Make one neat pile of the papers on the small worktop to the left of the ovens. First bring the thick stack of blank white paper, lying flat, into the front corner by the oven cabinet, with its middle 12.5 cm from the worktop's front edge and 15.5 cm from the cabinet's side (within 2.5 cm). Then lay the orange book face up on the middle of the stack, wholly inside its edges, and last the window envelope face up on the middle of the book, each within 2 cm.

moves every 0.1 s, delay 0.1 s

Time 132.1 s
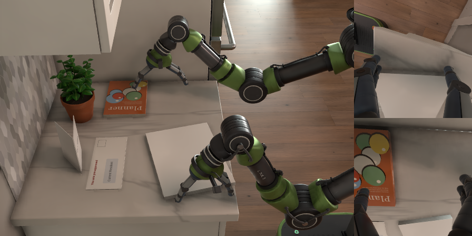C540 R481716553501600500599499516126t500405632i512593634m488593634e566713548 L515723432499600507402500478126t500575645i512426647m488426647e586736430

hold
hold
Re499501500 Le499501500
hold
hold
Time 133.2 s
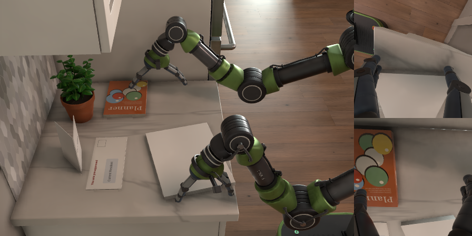C540 R477717553501600500599499514126t500399628i512600630m488600630e564712547 L516723432499600507402500478126t500575645i512426647m488426647e585737430

R459510498500504502500
R460510498500503502500
R462509498500503502500
R466508498500503502500
R476505498
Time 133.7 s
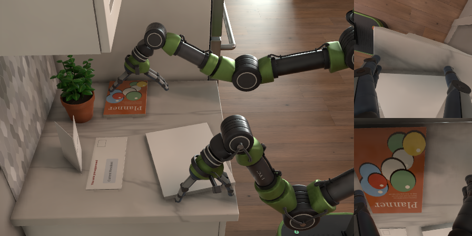C540 R459722552500600500600500509126t500397627i512600630m488600630e558696546 L515724432499600507402500478126t500575645i512426647m488426647e585737430

R486503498
R494501499
hold
R501499500500501501500
hold
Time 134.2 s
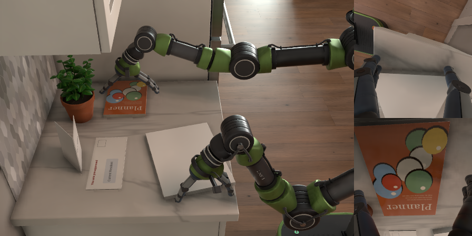C540 R452724552499600500600501507126t500397627i512600630m488600630e555685546 L515724432499600507402500478126t500575645i512426647m488426647e585737430

hold
R501507499
R500514499
R501519498
R501517499
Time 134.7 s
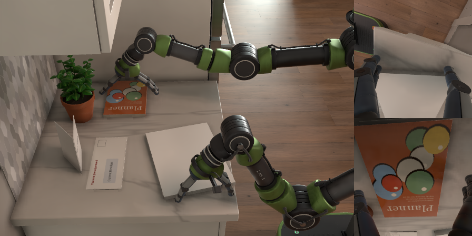C540 R451727552499600500600501506126t500397627i512600630m488600630e555686546 L515724432499600507402500478126t500575645i512426647m488426647e585737430

R504512499
R506506500
R510502500
R514501500500500499500
R515501500
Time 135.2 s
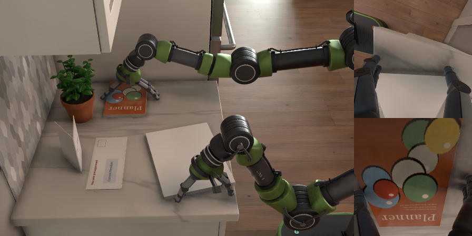C540 R453731552499600500600502506126t500396627i512600630m488600630e557693546 L515724432499600507402500478126t500575645i512426647m488426647e585737430

R513501500t500501500
R509501500
R504500500t500502501
R496496500500500499500i500503498m500503498
R490493500
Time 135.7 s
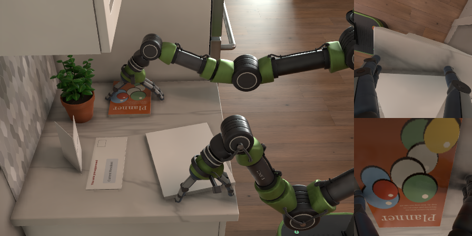C540 R456731552499600500600501506126t500398628i512600630m488600630e558697546 L515724432499600507402500478126t500575645i512426647m488426647e585737430

R489492499i500502499m500502499
R493492499501500499500t500498498
hold
hold
hold
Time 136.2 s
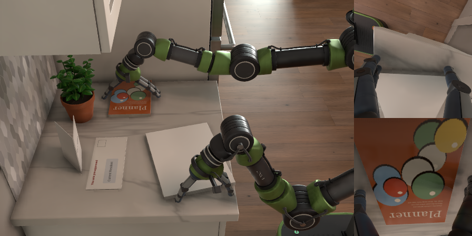C540 R452729552501600500600499506126t500400629i512603628m488603628e555686545 L515724432499600507402500478126t500575645i512426647m488426647e585737430

hold
hold
R502499500t500505503i500495503m500495503 L498506504500502500500
R501499500t500506504i500494504m500494504 L494512509500504500500
L489512516500506500500
Rt500505504i500496502m500496502 L485506521500508501500
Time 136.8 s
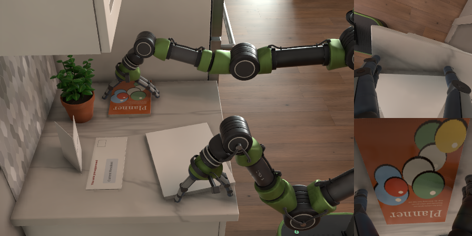C540 R452729552501600500600499506126t500404631i512599631m488599631e555686545 L515725433499600507402500480126t500575645i512426647m488426647e585738430

Rt500505504i500496502m500496502 L483501528500510501500
Ri500496502m500496502 L483499536500512501500
Rt500507505i500496503m500496503 L487499544500512500500
Rt500507505i500496503m500496503 L492499551500512500500
R503499500t500506504i500496502m500496502 L496499554501510500500
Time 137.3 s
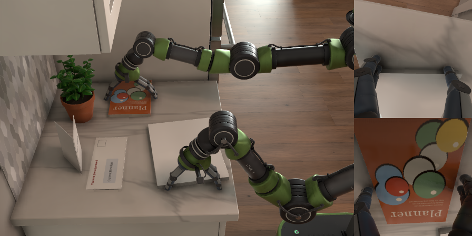C540 R452729551501600500600499506126t500410636i512593634m488593634e555685545 L508727445500600507400500494126t500575645i512426647m488426647e583735435

Rt500506504 L498499556501509501500
Rt500507504i500493505m500493505 L498499555501507501500
Ri500496504m500496504 L499499555500506501500
Rt500502501i500496503m500496503 L500499555
Ri500499500m500497502 L502499555
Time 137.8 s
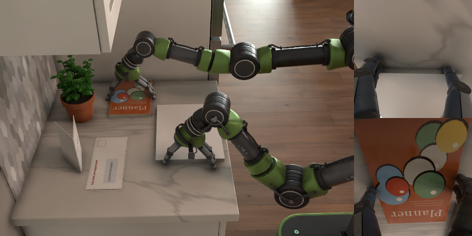C540 R452729552501600500600499506126t500416641i512587639m488587639e555685545 L506727470500600507400500506126t500576645i512426647m488426647e582731449

Rt500513505i500490504m500490504 L502499555t500499500
Rt500527509i500482507m500482507 L503499554
Rt500537511i500474510m500475509 L503499553501499500500
R503501500t500536510 L504499550
L504499544
